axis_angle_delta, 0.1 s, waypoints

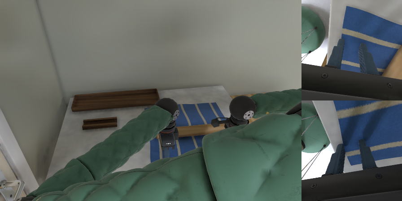R 526 43 19, 0 0 -100, 99 -13 0, 28. L 564 310 31, 0 -1 -100, 99 -13 0, 28. Base. Camera -28 496 714, 80 -18 -57, -23 -97 -2

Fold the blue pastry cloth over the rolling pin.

right position: 0.0 0.0 -0.7
left position: -0.2 0.0 -1.8; rotation: 0.11 0.35 0.93 0.9
base: 0.0 0.0 0.0
